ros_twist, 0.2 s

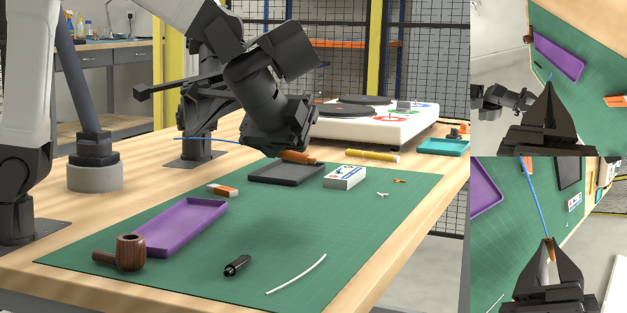R 355 -58 111, 17 72 -67, 9 67 74, 15. L 211 -42 120, 35 -75 -56, 10 62 -78, 2. Camera 713 -1070 322, -37 91 -21, 92 38 1

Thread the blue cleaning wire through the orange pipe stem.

right_twist: {linear: {x: -0.005, y: 0.002, z: 0.001}, angular: {x: 0.01, y: 0.06, z: -0.02}}
right_gripper: {position: 0.013}
left_twist: {linear: {x: 0.000, y: 0.002, z: -0.003}, angular: {x: 0.02, y: -0.02, z: -0.02}}
left_gripper: {position: 0.000}
